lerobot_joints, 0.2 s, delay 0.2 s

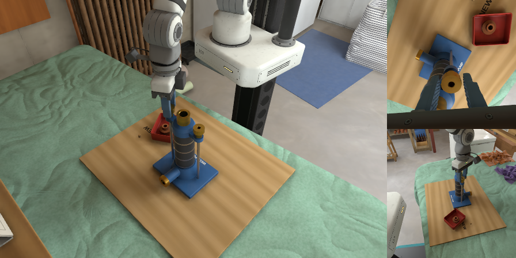R joints -28 28 108 0 44 78, 508 235 1033, -1 0 -100, -77 -64 0, 35. Torso joints 591. Camera 814 734 1538, -43 -56 -71, -79 61 0
{"j1.pos": -27.6, "j2.pos": 28.1, "j3.pos": 107.8, "j4.pos": 0.2, "j5.pos": 44.3, "j6.pos": 77.5, "grip.pos": 32, "t1.pos": 590.6}

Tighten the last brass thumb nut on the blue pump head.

{"j1.pos": -27.6, "j2.pos": 28.2, "j3.pos": 107.7, "j4.pos": -0.2, "j5.pos": 44.4, "j6.pos": 29.9, "grip.pos": 32, "t1.pos": 590.7}
